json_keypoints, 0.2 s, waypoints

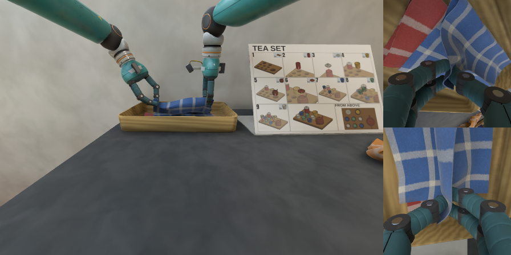R 680 -63 876, 14 0 -99, 99 0 14, 0, tips 0 -7 146, 12 4 147, -12 3 147. L 676 142 878, -1 -50 -87, 64 -67 38, 0, tips 0 9 147, 12 -4 147, -12 -4 148. Base. Head 0 23. Camera 192 0 974, 92 0 -39, 0 -100 0
{"right": {"points": [662.3, -63.8, 995.2, 669.7, -63.3, 875.0, 689.5, -63.3, 877.9], "thumb": [0.0, -6.6, 145.8], "index": [11.5, 3.7, 147.2], "middle": [-11.5, 3.0, 147.5]}, "left": {"points": [677.0, 201.9, 981.9, 682.5, 135.0, 881.8, 669.7, 148.3, 874.2], "thumb": [0.0, 8.6, 146.6], "index": [11.5, -3.7, 147.2], "middle": [-11.5, -3.8, 147.8]}, "base": [0.0, 0.0, 0.000], "head": [0.000, 0.399]}

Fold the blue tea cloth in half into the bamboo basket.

{"right": {"points": [660.2, -63.8, 992.4, 665.5, -63.3, 872.1, 685.4, -63.3, 874.7], "thumb": [0.0, 5.9, 139.7], "index": [11.5, -6.1, 142.8], "middle": [-11.5, -8.4, 142.2]}, "left": {"points": [674.5, 196.6, 981.2, 677.9, 133.9, 878.4, 666.0, 148.3, 871.2], "thumb": [0.0, -5.4, 140.1], "index": [11.5, 6.3, 142.5], "middle": [-11.5, 7.3, 142.7]}, "base": [0.0, 0.2, 0.000], "head": [0.000, 0.400]}
